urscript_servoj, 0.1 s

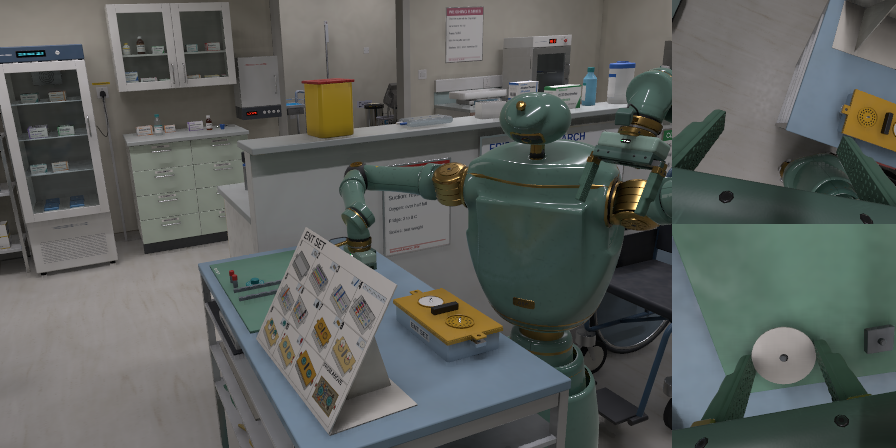R joints 78 91 -77 131 112 -97 -83, 359 -390 26, 0 0 -100, -45 -89 0, 59. L joints 143 58 -84 105 152 -121 73, 477 262 389, 41 -17 -89, -38 -93 1, 110. Torso joints 230. Base. Camera 1574 504 679, -75 -60 -29, -61 79 -5
servoj([1.3669, 1.5834, -1.3502, 2.2864, 1.9489, -1.6905, -1.4458]) # right
rq_move(118) # right
servoj([2.4990, 1.0039, -1.4742, 1.8285, 2.6457, -2.1182, 1.2672]) # left
rq_move(0) # left
set_torso([0.230])
set_base([0.000, 0.000, 0.0000])

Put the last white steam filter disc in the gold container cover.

servoj([1.3780, 1.5869, -1.3364, 2.2900, 1.9770, -1.7148, -1.4378]) # right
rq_move(132) # right
